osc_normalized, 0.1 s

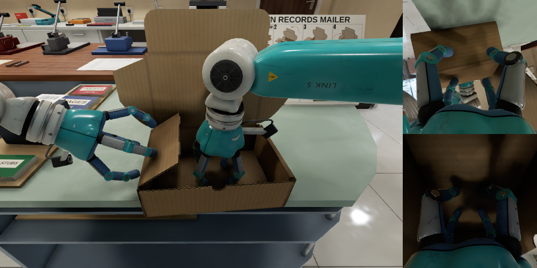R 440 -17 758, 5 7 -100, -77 63 1, 51, tips 0 -32 123, 33 0 123, 0 32 123, -33 0 123. L 430 119 825, 31 -76 -57, 70 59 -40, 77, tips 0 46 123, 46 0 123, 0 -44 122, -47 0 123. Base. Head 1 35. Camera 163 3 1049, 81 2 -58, 3 -100 0

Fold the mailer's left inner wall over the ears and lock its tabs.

[0.000, 0.000, 0.000, 0.000, 0.000, 0.000, 0.19, 0.000, 0.000, 0.000, 0.000, 0.000, 0.000, 0.000, 0.000, 0.000, 0.000, 0.000, 0.000, 0.003, -0.027, -0.002, 0.123, 0.004, 0.024, -0.29, 0.000, 0.000, 0.000, 0.000, 0.000, 0.000, 0.000, -0.007, 0.000, 0.000, 0.000, 0.000, 0.000, 0.000, 0.000, 0.000, 0.000]
